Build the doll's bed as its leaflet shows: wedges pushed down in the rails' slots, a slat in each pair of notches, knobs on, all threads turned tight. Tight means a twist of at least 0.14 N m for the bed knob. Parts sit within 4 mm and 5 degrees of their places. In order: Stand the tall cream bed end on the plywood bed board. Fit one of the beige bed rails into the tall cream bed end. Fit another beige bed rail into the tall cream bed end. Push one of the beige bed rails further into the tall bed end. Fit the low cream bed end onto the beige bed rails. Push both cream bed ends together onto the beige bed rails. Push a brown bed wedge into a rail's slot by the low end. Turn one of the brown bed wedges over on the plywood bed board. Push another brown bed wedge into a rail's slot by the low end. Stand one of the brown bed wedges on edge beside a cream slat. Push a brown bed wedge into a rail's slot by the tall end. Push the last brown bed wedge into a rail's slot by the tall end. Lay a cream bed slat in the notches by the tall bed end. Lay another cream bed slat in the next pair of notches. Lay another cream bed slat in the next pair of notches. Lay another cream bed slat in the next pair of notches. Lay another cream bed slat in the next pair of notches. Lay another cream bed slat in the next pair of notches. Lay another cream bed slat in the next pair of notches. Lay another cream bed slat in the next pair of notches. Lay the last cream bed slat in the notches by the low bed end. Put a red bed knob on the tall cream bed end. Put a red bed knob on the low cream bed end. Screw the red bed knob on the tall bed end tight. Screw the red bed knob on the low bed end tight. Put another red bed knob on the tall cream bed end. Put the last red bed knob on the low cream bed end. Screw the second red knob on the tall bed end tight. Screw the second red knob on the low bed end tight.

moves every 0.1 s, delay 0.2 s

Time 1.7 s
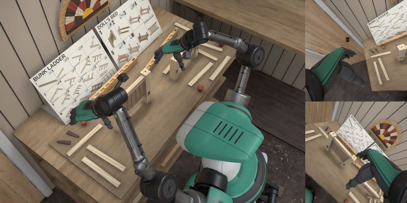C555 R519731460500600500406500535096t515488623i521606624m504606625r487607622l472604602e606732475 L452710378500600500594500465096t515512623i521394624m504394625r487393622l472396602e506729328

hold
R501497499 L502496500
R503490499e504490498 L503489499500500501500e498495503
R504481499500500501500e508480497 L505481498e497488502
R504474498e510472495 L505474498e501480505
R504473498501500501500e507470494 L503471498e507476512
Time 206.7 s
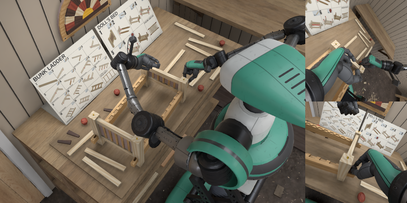C555 R542789487471594480419486557000t517536624i516553626m506545563r490543556l478541551e652709488 L509753480592537491511452413016t517475606i517431607m506456574r491459566l479461559e497729384

R500506500
R500506500
R500506500
R500506500499500500500
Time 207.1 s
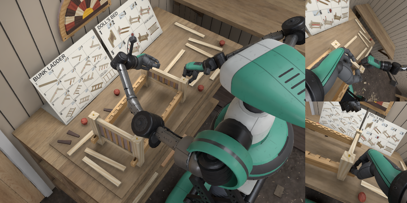C555 R542792486471594482419486556000t517536624i516553626m506545563r490543556l478541551e651710489 L509753480592537491511452413016t517475606i517431607m506456574r491459566l479461559e497729384

R500507500t502517494
R500507500
R500507501500500500500
R501507501
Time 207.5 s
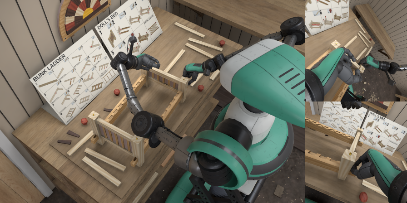C555 R542794486471594481418487556000t518536624i517553626m506545563r490543556l478541551e650711490 L509753480592537491511452413016t517475606i517431607m506456574r491459566l479461559e497729384

R500498500
R500497501
R500498501
hold
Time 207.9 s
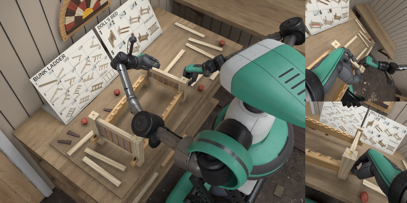C555 R542795486471594481418487556000t517536624i517553626m506545563r490543556l478541551e650712490 L509753480592537491511452413016t517475606i517431607m506456574r491459566l479461559e497729384

Rt501516494i503483493
hold
R500499500
R500502500
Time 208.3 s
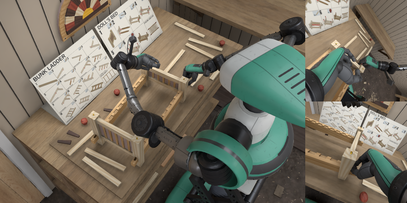C555 R542795486471594481418487556000t517536624i518554626m506545563r490543556l478541551e650712490 L509753481592537491511452413016t517475606i517431607m506456574r491459566l479461559e497729384

R500504500
hold
hold
hold
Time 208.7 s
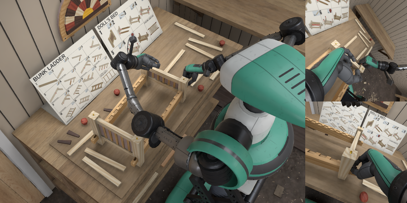C555 R542796486471594481419487556000t518537624i519554626m506545563r490543556l478541551e650712490 L509753480592537491511452413016t517475606i517431607m506456574r491459566l479461559e497729384

hold
R500502499
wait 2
R500501500t500510497i500487495 L500487500t500499500
Rt500502499i500497499 L500472500t500497499i500502499m500500499r500500499l500500499
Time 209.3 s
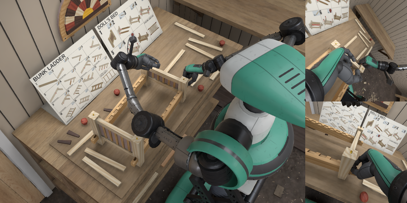C555 R542796486471594481419486556000t518537624i519554626m506545563r490543556l478541551e650712490 L509753480592537491511452413016t517475606i517431607m506456574r491459566l479461559e497729384

R500500500t500499500i500501500 L499460500t500498500i500502500m500500501r500501500l501500500
Rt500499500i501502500 L500455500m500501500
R501500500t500498500i500502500 L500454500t500497499i500503499m500500498r499500498l500500498
R501499500t500498500i500502500 L501456500t500501500i500501500m500499500r499500500l500500501e496475502
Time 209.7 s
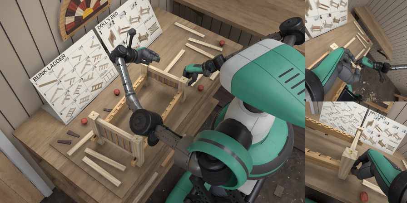C555 R542796486471594481419487556000t518535624i519555626m506545563r490543556l478541551e650712490 L509740480592537491511452413013t517473606i517433607m506456574r491460565l479461559e495725384

Rt499493500i499509499m500499503r500499502l500499501 L501462500t500498499i500503499m500500499r500500499l500500499e496474502
R501496500t499492500i498510499m500499506r500499504l501498505 L500467500t500501501i500499501m500500502r500500502l500500501e499477502
R504486503t498495500i497508499l501499504 L499473500e501481502
R507474507m500500506r500499506l501499503 L500479499l500500501e500484501
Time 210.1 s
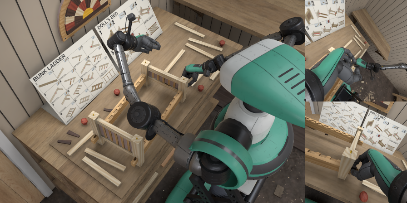C555 R542796486471594481418487556007t517531624i519560626m506544565r490542557l478541551e650712490 L509723481592538491511452413011t517472605i518435607m506456573r490460565l479461559e494715385

R508465513501499499500i498501500m500500505r500499505l501500504 L501488499
R507459519502498497500m500500502r500499505
R505459525504497495500m500500502r500500502l500500504
R503460529505497493500m500500502r500500502l500500502
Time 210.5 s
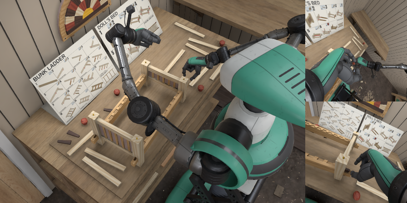C555 R545784491472594482418487556013t516527624i516567625m506543572r490541564l479539557e655706487 L510715480592537491511452413012t517472606i518433608m506457574r490460566l478461560e494709386

R502461531505496493500
R501461530505496493500
R502460530505496493500 L500500500
R502461529505496493500
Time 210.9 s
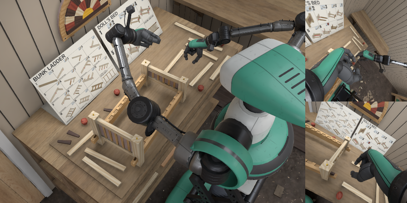C555 R547767504482598488414491550013t516527624i515567625m506543574r490541566l479539559e658700484 L509716480592537491511452413012t517472606i518433608m506457574r490460566l478461560e494709386

R501464528505496494500
R501467526504497494500
R501471523504497494500
R501475520504497495500
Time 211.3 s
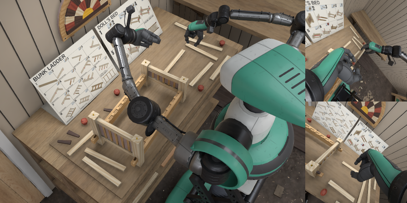C555 R548751516492600494411496545013t516527624i515567625m506543574r490541566l479539559e656701486 L509716480592537491511452413012t517472606i518433608m506457574r490460566l478461560e494709386

R501479517503498497500
R501484513502499497500
R500491507
hold
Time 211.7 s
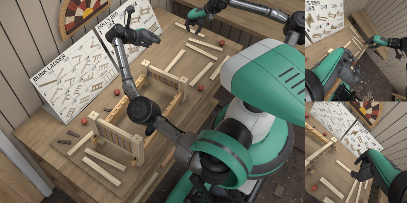C555 R549741525499600498409500542013t516527624i515567625m506543574r490541566l479539559e651704489 L509716480592537491511452413012t517472606i518433608m506457574r490460566l478461560e494709386

R500500500501500500500
hold
hold
hold
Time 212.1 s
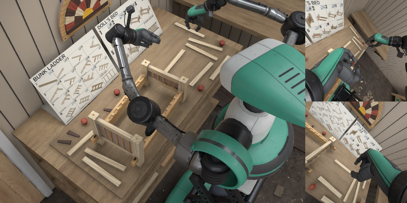C555 R549739526500600500409500541013t516527624i515567625m506543574r490541566l479539559e650705490 L509716480592537491511452413012t517472606i518433608m506457574r490460566l478461560e494709386

B500503500
B500511500
B500523500
B500534499
B500544499
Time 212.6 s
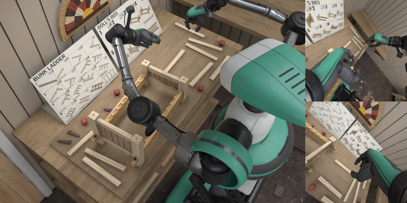C555 R548740525500600499409500541013t516527624i515567625m506543574r490541566l479539559e649705488 L509716480592537491511451413012t517472606i518433608m506457574r490460566l478461560e493709384

B500552499
B500557500
B499558499
B499557499
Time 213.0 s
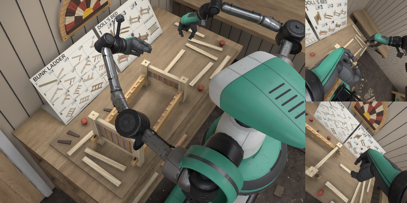C555 R538739510500600500409500542013t516527624i515567625m506543574r490541566l479539559e639705474 L498716465592537491511451413012t517472606i518433608m506457574r490460566l478461560e482709370

B500555499
B500549500
B500541499
B500531499
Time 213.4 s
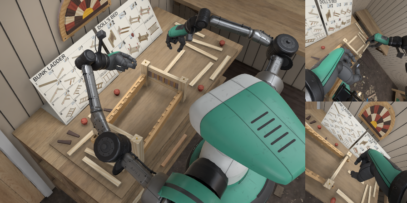C555 R524739489500600500409500542013t516527624i515567625m506543574r490541566l479539559e625705453 L484716444592537491511452413012t517472606i518433608m506457574r490460566l478461560e468709350

R503501503 B500520500
B500508500
hold
hold
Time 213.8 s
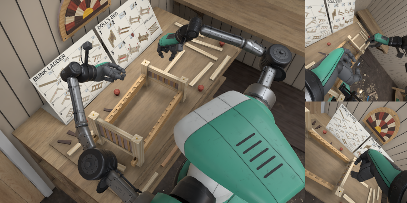C555 R515739477501600500409500542013t516527624i515567625m506543574r490541566l479539559e617705442 L475715432592537491510452413012t517472606i518433608m506457574r490460566l478461560e460709338

hold
hold
hold
hold
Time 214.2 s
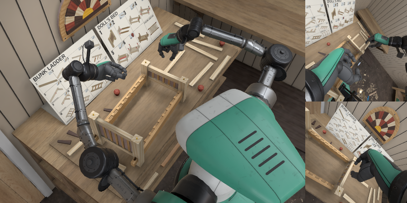C555 R516739479500600500409500542013t516527624i515567625m506543574r490541566l479539559e617705441 L477716434592537490510451413012t517472606i518433608m506457574r490460566l478461560e460709338

hold
hold
hold
R500503500e500503500 L500503500e501507502
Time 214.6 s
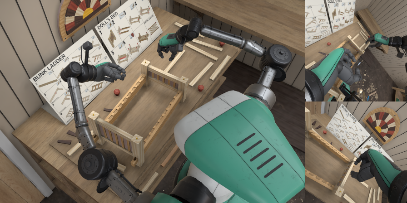C555 R515739478500600500409500542013t516527624i515567625m506543574r490541566l479539559e617705441 L476716433592537490510452413012t517472606i518433608m506457574r490460566l478461560e460709338

R499509499e500508500 L499510499e502518503
R499516499e500515500 L499517499e501527504
R499521500e500517500 L499521500e500531504
R500525501e500517500 L500525501e500533504
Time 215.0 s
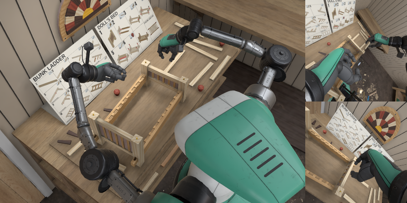C555 R516741478500600500409500542013t516527624i515567625m506543574r490541566l479539559e617706441 L476718433592537490510452413012t517472606i518433608m506457574r490460566l478461560e460712339

R500523501e500515500 L501522501e499530503
R500519500500500500500e500515500 L501520500e498527503
R500518499e500515500 L500518499e498525503
R500514500e500513500 L500515499500500499500e498522503
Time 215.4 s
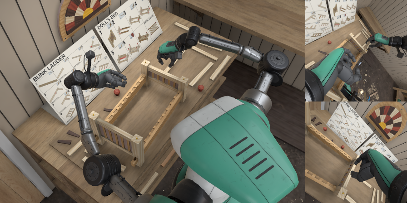C555 R515751478500600500409500542013t516527624i515567625m506543574r490541566l479539559e617713441 L476728433592537490511452413012t517472606i518433608m506457574r490460566l478461560e460726340

R501515500e500511500 L500515500e498522503
R500516500e500512500 L500517500e498523503
R500517499e499512500 L500516500e497523503
R500517500e500512499 L500517500e497524503
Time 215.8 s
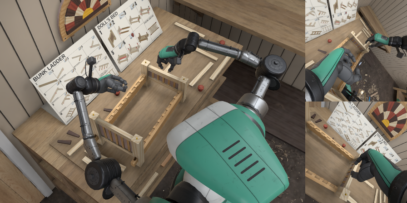C555 R515759478500600500409501542013t516527624i515567625m506543574r490541566l479539559e617719441 L476735433593537490510451413012t517472606i518433608m506457574r490460566l478461560e459736341

R500518500e499512499 L500518499e497525503
R500514500e499511500 L500515500e497523503
R500515499e499511499 L500515500e497523504
R500518499e499511499 L501517499e497526504
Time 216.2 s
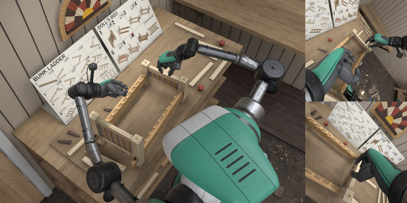C555 R515767478501600500409501542013t516527624i515567625m506543574r490541566l479539559e617724441 L476743433593536490510451413012t517472606i518433608m506457574r490460566l478461560e458747342

R500517500e499511499 L501517499e497526504
R500516500e499510498 L500516500e497525504
R501516500e500510497 L501516500e498526505
R501513499e500510497 L501513499e498525506
